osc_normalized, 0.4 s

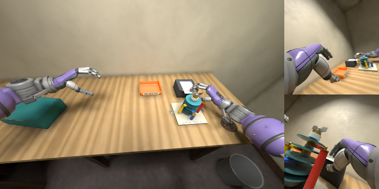R 560 -305 78, 59 61 -53, 51 24 83, 34, tips 14 23 124, 21 71 125, 4 71 125, -12 72 122. L 493 216 198, 16 -77 -62, -59 43 -68, 70, tips 15 -4 124, 21 -89 125, 4 -89 125, -13 -89 121. Base. Head 0 46. Camera 163 0 476, 69 0 -72, 0 -100 0

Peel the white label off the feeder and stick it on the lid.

[0.010, 0.026, 0.001, 0.000, 0.000, 0.000, 0.37, 0.006, 0.020, 0.000, 0.000, -0.013, 0.003, 0.000, -0.013, 0.000, 0.000, -0.019, 0.000, 0.000, 0.000, 0.000, 0.000, 0.000, 0.000, -0.45, 0.000, 0.000, 0.000, 0.000, 0.000, 0.000, 0.000, 0.000, 0.000, 0.000, 0.000, 0.000, 0.000, 0.000, 0.000, 0.000, 0.000]
